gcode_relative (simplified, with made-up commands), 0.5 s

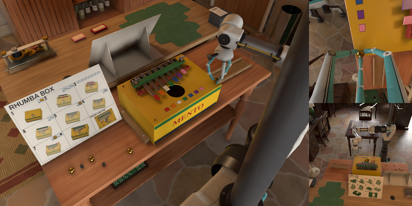R 435 -554 937, 0 0 -100, 74 -67 0, 20, tips 0 -15 198, 14 9 199, -15 9 199. Base. Camera -12 245 1759, 49 -44 -76, -66 -75 0

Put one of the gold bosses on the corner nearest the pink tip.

G91 G1 X1.9 Y1.0 Z-15.1 A0.0 B0.0 C0.0 S5.0
